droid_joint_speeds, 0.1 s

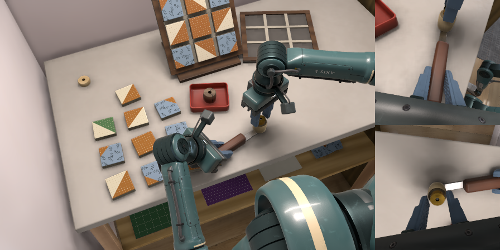R joints 74 -7 -82 65 -109 92 42, 459 110 54, 0 1 -100, -48 88 1, 32. L joints -1 21 11 115 63 -93 125, 404 221 19, 30 -63 -71, -90 -43 0, 23. Torso joints 384. Base. Camera -79 356 837, 58 -6 -81, -18 -98 -6

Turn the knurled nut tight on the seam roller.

[0.11, 0.01, -0.17, -0.01, 0.18, -0.11, -2.10, 0.71, 0.00, 0.00, 0.00, 0.00, 0.00, 0.00, 0.00, 1.00, 0.000, 0.000, 0.000, 0.00]
